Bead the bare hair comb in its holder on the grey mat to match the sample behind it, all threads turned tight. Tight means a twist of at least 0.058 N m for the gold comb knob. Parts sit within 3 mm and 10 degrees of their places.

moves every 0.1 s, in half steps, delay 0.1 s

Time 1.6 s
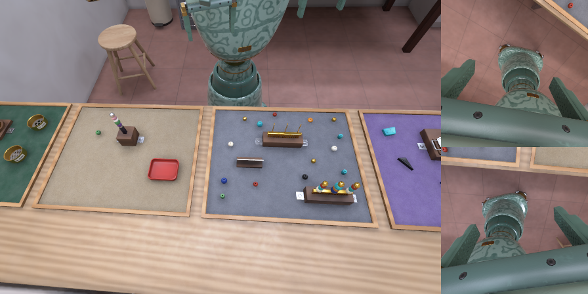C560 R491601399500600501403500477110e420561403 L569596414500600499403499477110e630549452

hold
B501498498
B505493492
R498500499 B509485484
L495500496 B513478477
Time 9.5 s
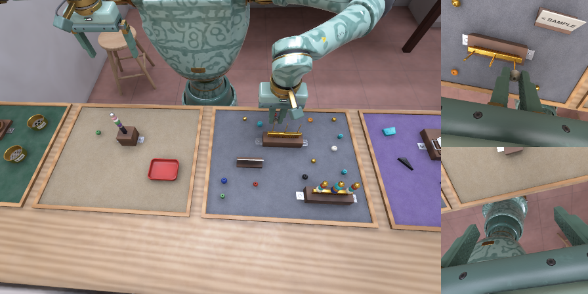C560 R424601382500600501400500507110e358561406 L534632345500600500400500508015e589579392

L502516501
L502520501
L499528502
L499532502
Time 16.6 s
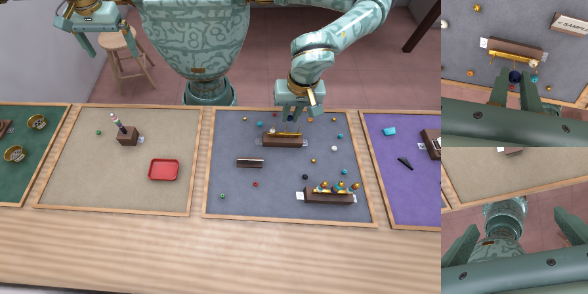C560 R424601382500600501400500507110e358561406 L543629345500600500400500508017e593580397

L502520501
L501522503
L499518502
L499516502
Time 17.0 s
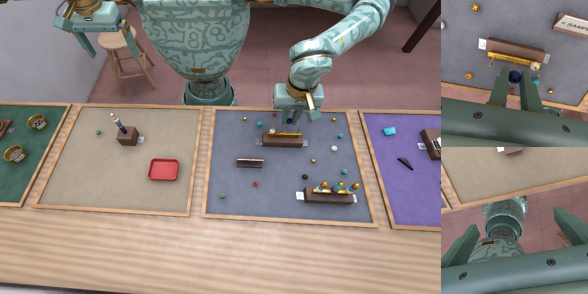C560 R424601382500600501400500507110e358561406 L544633345500600500400500508017e594581397

L500516500
L500522500
L500528500
L499532502
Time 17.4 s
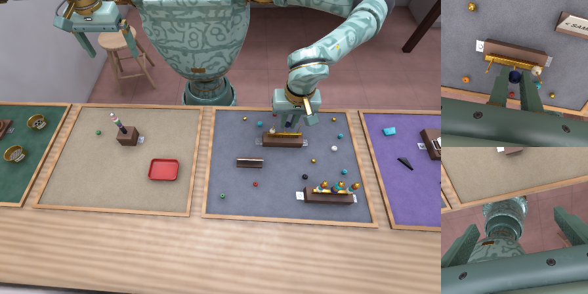C560 R424601382500600501400500507110e358561406 L544638345500600500400500508017e594583396

L501532503
L501530503
L499526502
L500514500
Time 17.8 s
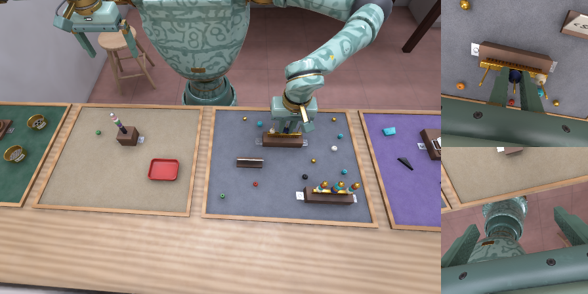C560 R424601382500600501400500507110e358561406 L544645345500600500400500508017e594587396

hold
hold
L499500502500500500513
hold
hold
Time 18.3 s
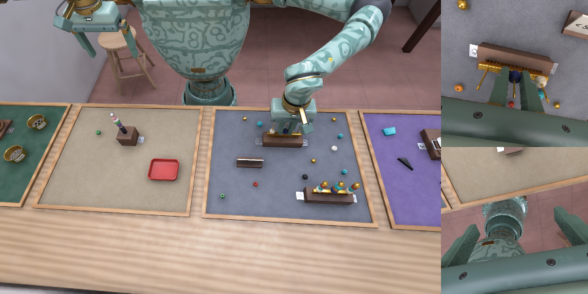C560 R424601382500600501400500507110e358561406 L544646345500600500400500508019e594587396

hold
L500488500
L500472500
L502448501
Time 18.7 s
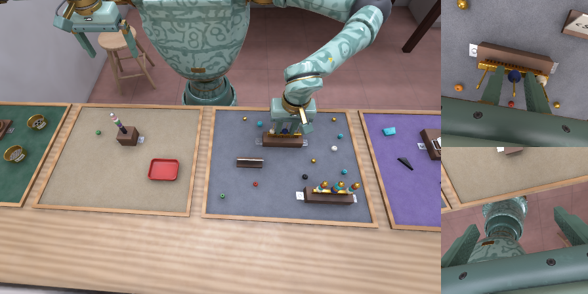C560 R424601382500600501400500507110e358561406 L544645345500600500400500508030e594587396

L502424501
L512418497
L534426493
L557460489
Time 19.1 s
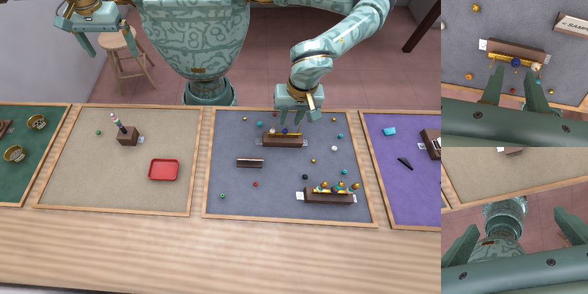C560 R424601382500600501400500507110e358561406 L545631344500600499400500508030e594581397

L574508486
L581542485
L581554483
L579556484
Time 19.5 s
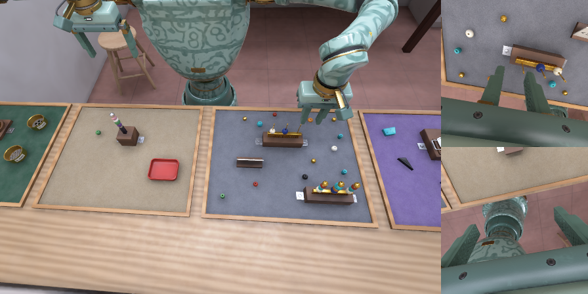C560 R424601382500600501400500507110e358562406 L560630341500600500400500508030e598583402

L576556485
L574558486
L566558487
L550552489
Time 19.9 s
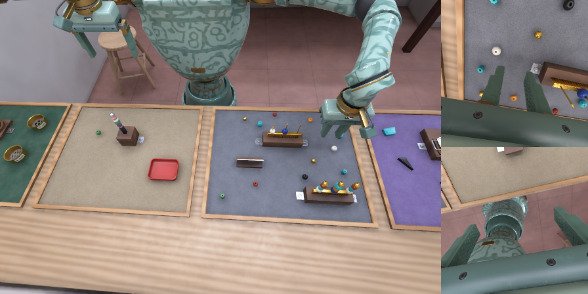C560 R424601382500600501400500507110e358561406 L577643338500600500400500508030e601588406

L531542494e499508497
L514526497
L503510499
L499502502500500500500
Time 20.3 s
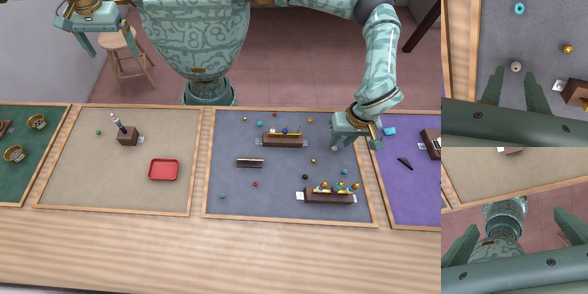C560 R424601382500600501400500507110e358561406 L584652336500600500400500508030e601591406

hold
hold
L497514501
L496528500
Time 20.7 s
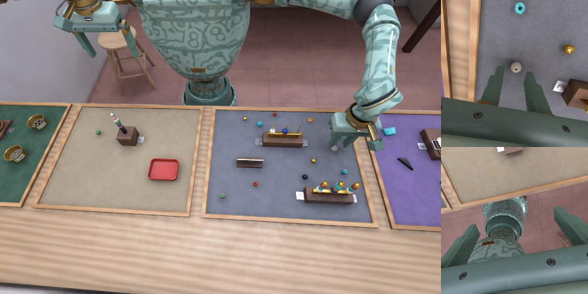C560 R424601382500600501400500507110e358561406 L584653336500600500400500508030e601591406

L496532500
L497530501
L499516502
hold
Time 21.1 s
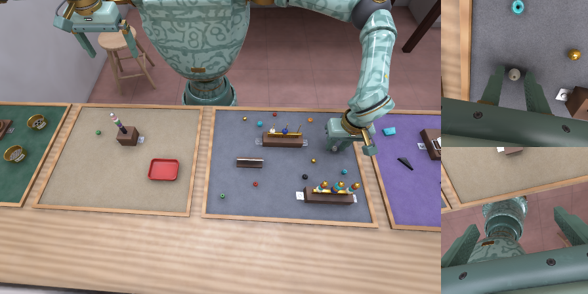C560 R424601382500600501400500507110e358561406 L584659336500600500400500508030e600593405

hold
L500500500500500500470
hold
hold
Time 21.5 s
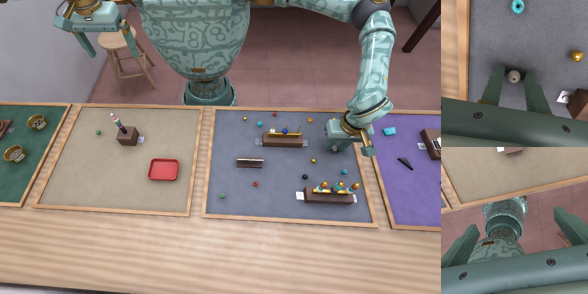C560 R424601382500600501400500507110e358561406 L584660336500600500400500508016e600593405

hold
L501496503
L499480502
L496462500
L485442504
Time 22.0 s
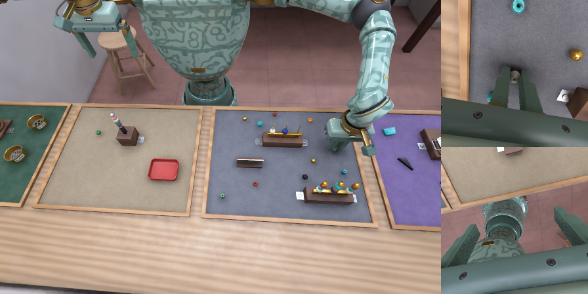C560 R424601382500600501400500507110e358561406 L584658336500600500400500508015e600593405

L473428508
L456426512
L442430514
L431438518
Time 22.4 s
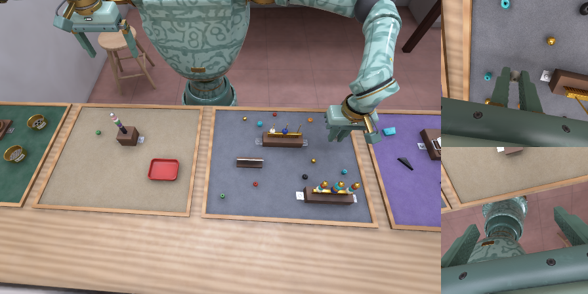C560 R424601382500600501400500507110e358561406 L578644337500600499400500508015e601589406

L423448522
L421458521
L429468519
L444478515
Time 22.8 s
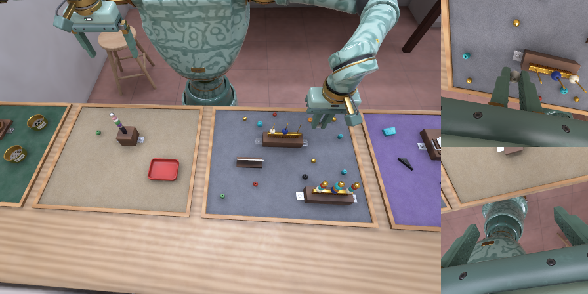C560 R424601382500600501400500507110e358561406 L562633342500600500400500508015e599584403

L463486510
L481494505
hold
L499500502
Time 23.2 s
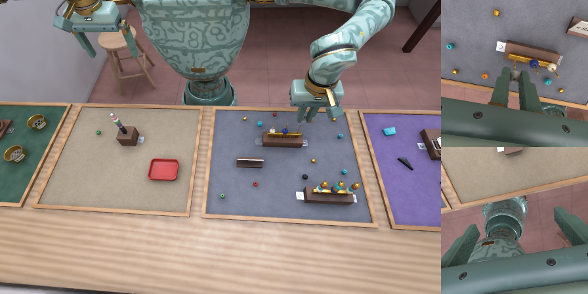C560 R424601382500600501400500507110e358561406 L553629344500600500400500508015e597582401

hold
hold
L502510501
L502522501
L501524503e500502500
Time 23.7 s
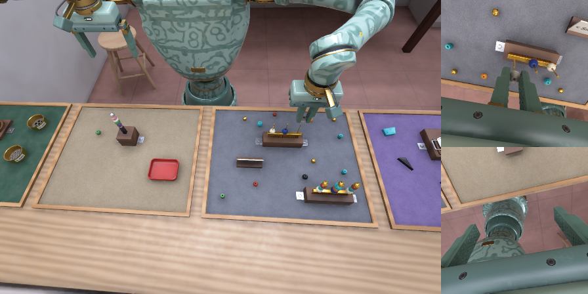C560 R424601382500600501400500507110e358561406 L553630344500600500400500508015e597582401

L499522502
L499522502
L502526501
L502532501
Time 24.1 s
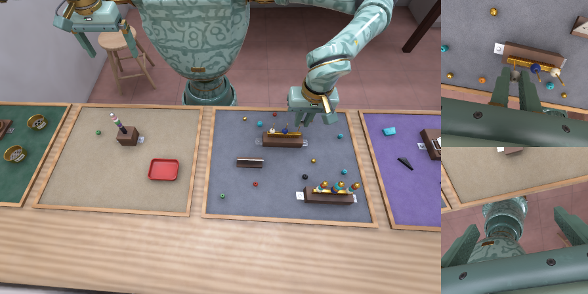C560 R424601382500600501400500507110e358561406 L553636344500600500400500508015e597583401

L500536500
L499536502
L499532502
L499518502
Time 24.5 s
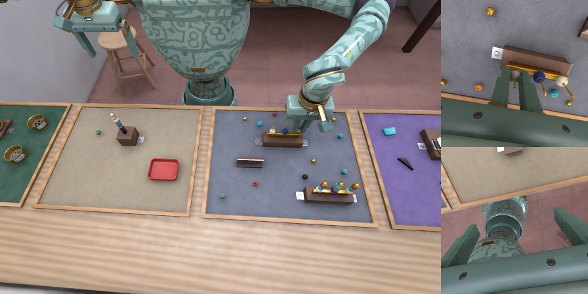C560 R424601382500600501400500507110e358561406 L553644344500600500400500508015e597587401

hold
hold
L500498500500500500516
hold
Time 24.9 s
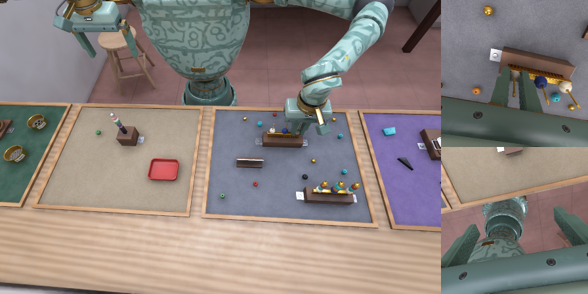C560 R424601382500600501400500507110e358561406 L553646344500600500400500508015e597588401

hold
hold
L501496503
L502478501
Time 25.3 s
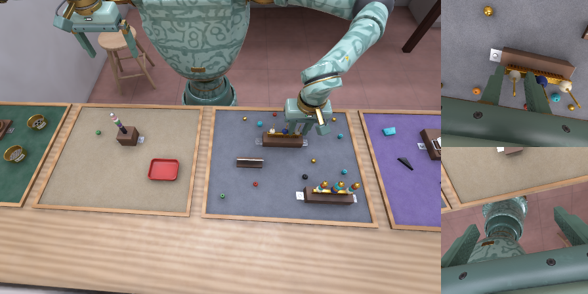C560 R424601382500600501400500507110e358561406 L553646344500600500400500508031e597588401

L500454500
L500428500
L506414501
L538442503
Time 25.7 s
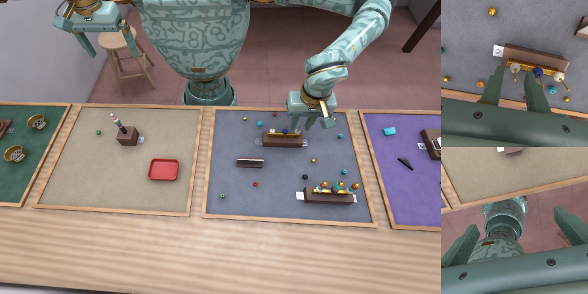C560 R424601382500600501400500507110e358561406 L553637344500600500400500508031e597584401

L573486507
L592520509
L598538509
L598544509
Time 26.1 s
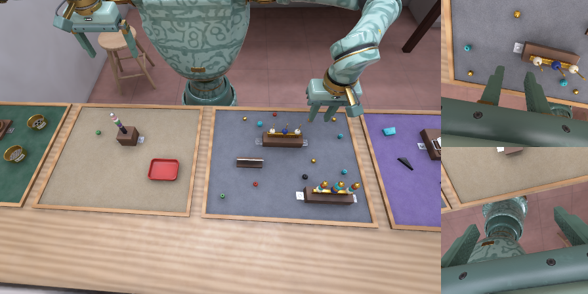C560 R424601382500600501400500507110e358561406 L567631345499600500400499508031e602584408

L595546508
L580556506
L560566506
L533560505
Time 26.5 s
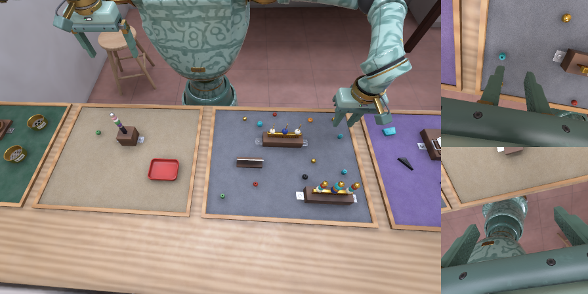C560 R424601382500600501400500507110e358561406 L587642346499600500400499508031e606588416

L510544502
L500522500
hold
hold
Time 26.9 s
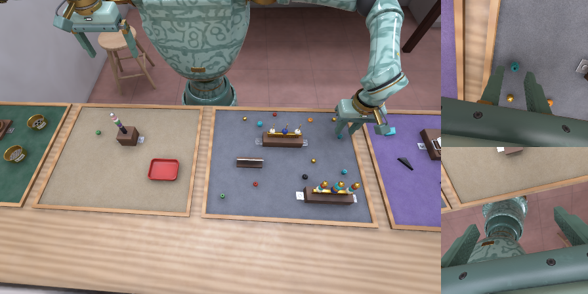C560 R424601382500600501400500507110e358561406 L591652347500600500400500508031e606591417

L499514502
L500530500
L500534500
L500530500
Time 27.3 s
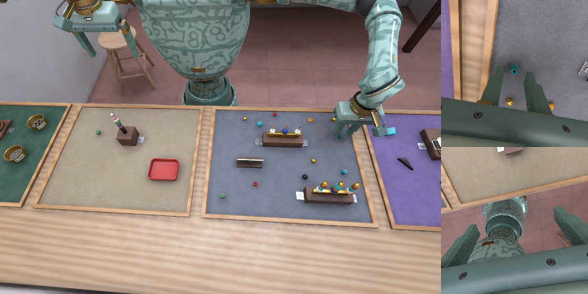C560 R424601382500600501400500507110e358561406 L591656347500600500400500508031e606591417

L499518502
hold
hold
L499498502500500500469
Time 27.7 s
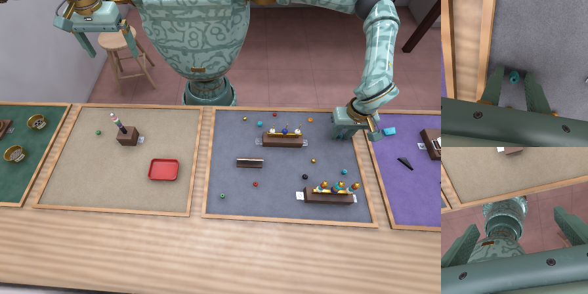C560 R424601382500600501400500507110e358561406 L591660347500600500400500508031e606593416

hold
hold
hold
L500496500
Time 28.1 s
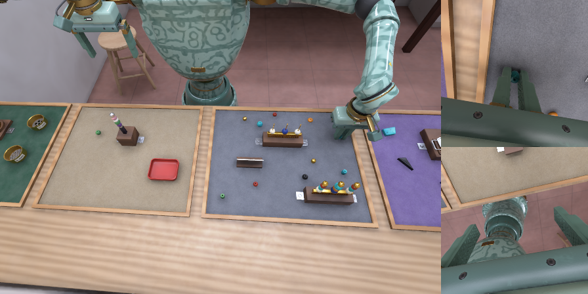C560 R424601382500600501400500507110e358561406 L591660347500600500400500508012e606593416

L498480499
L494460499
L478438499
L460422498
